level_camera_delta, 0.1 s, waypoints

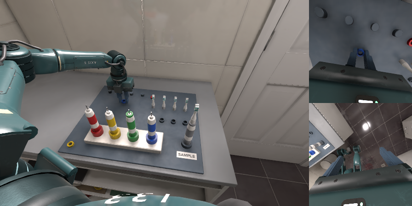R 413 143 107, 0 100 0, 88 0 -48, 110. L -150 455 524, 0 100 0, 99 0 -15, 21. Base. Head 29 42. Camera 484, 0 67 74, 100 0 0

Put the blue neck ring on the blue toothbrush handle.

R500500500 L503487493500500500479 B500500500 E495500
